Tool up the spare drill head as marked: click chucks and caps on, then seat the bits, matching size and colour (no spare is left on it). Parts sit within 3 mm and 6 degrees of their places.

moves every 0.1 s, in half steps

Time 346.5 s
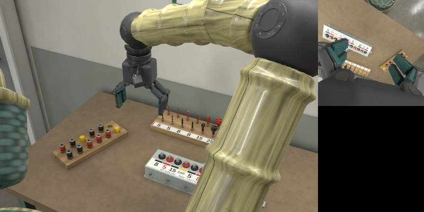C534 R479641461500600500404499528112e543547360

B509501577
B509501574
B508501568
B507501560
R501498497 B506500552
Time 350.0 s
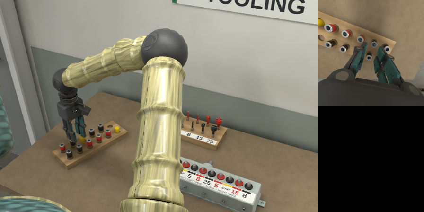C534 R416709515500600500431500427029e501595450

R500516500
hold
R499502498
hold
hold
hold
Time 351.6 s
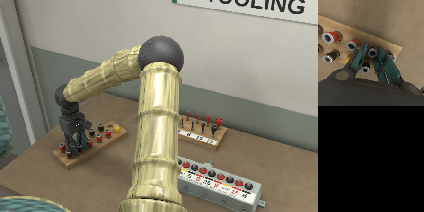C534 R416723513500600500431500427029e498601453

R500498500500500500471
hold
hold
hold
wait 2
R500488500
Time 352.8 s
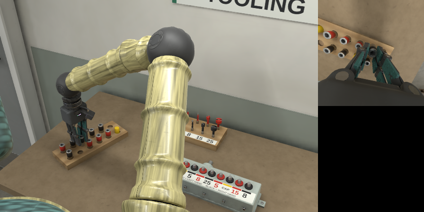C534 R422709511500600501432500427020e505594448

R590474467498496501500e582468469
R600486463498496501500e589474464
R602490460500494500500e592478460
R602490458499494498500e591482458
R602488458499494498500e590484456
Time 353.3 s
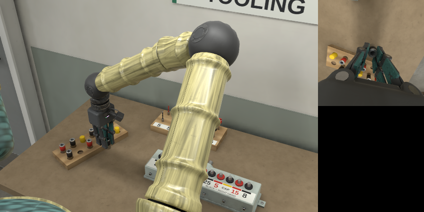C534 R448705500499600501436500423020e529586438

R601490461e588488453
R601490461497496499500e587490449
R602490460497494499500e587494445
R602490460499494498500e588498442
R602490460499494498500e588502438
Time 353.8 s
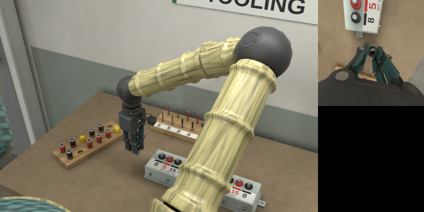C534 R476703490499600501440500420020e553584423

R602488460e587504434
R601490461499496498500e585510430
R601490461499494498500
R602490460499494498500
R602488460499496498500e583524420
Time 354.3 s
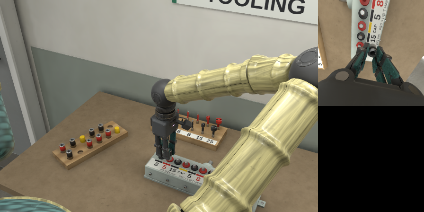C534 R503700479499600501444500417020e576587404

R602490460497496499500
R603490462497494499500
R603490462499494498500e574544409
R601488461499496498500e571552408
R602490460499496498500e567558408
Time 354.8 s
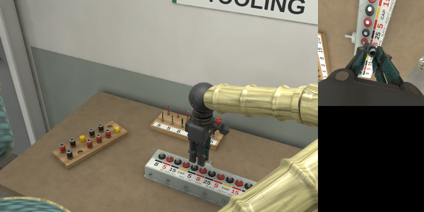C534 R531697468499600500447500415020e598599379

R601490462499494498500e561564410
R598490464498494496500e558574412
R577490471
R556494478498498496500
R544494485499498498500e526566465
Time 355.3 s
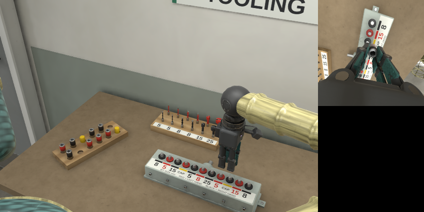C534 R552696460499600500451500413020e612617359

R540494487499498498500e534614468
R543496483499498498500e530644474
R549506483e524656474
R551512482499498498500e511640476
R539518485e506588478
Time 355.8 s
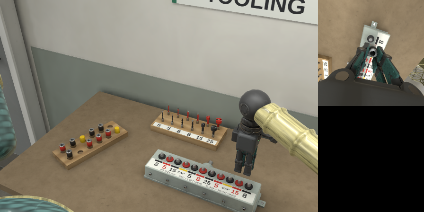C534 R563696456499600500453500412020e619654350

R517520493
R501514497
R494506501
R493500499
hold
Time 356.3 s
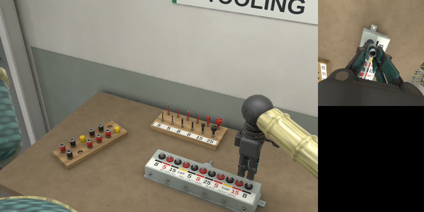C534 R566700455500600500453500412020e619658349

hold
hold
hold
hold
hold
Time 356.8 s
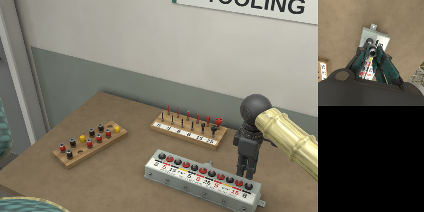C534 R565700455500600500453500412020e619659349

hold
R500500500
R498498501
R496498500
hold
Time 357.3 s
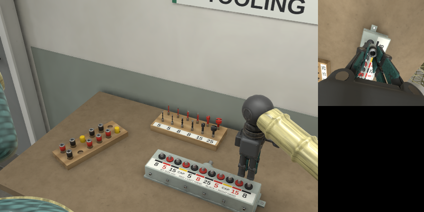C534 R566700455500600500453500412020e619659349

hold
hold
hold
hold
hold
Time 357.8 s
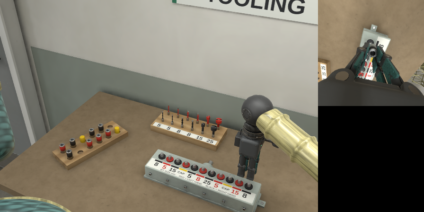C534 R566701455500600500453500412020e619660348

hold
hold
hold
hold
R497498499
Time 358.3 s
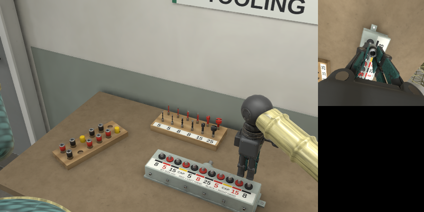C534 R565700455500600500453500412020e619660349

R496496500
hold
hold
hold
hold
hold
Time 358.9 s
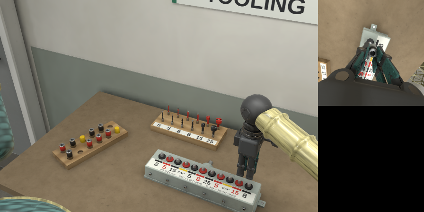C534 R565700455500600500453500412020e619659349

hold
R497498499
R497498499
R502502504
R504510509
R503522507
R502530504e502494499
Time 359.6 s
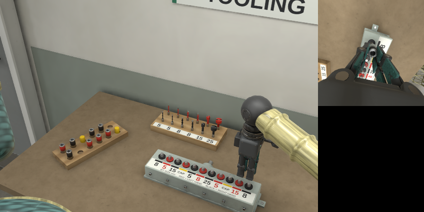C534 R566703456500600500453500412020e619658349

R501528502e501496497
R500522500e502498499
R497524499
R497524499
R499524498
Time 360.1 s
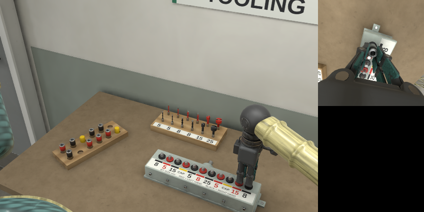C534 R566710457500600500453500412020e619657349

R500522500
R499526498
R499532498
hold
R499532498
